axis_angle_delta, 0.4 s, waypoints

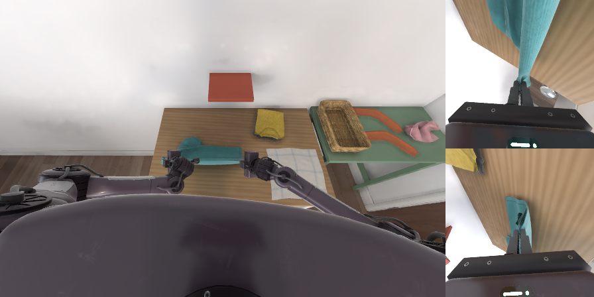R 437 -56 137, 49 36 -79, -83 -8 -55, 4. L 404 309 138, 39 61 -69, -84 -8 -54, 4. Base. Camera 119 7 854, 46 5 -88, 10 -99 0

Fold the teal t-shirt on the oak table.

right position: -3.1 -0.3 -2.9; rotation: -0.01 -1.00 0.06 1.9; gripper: 0.2
left position: -3.1 -0.4 -2.8; rotation: 0.10 -0.99 0.02 2.0; gripper: 0.1
base: 0.0 0.0 0.0
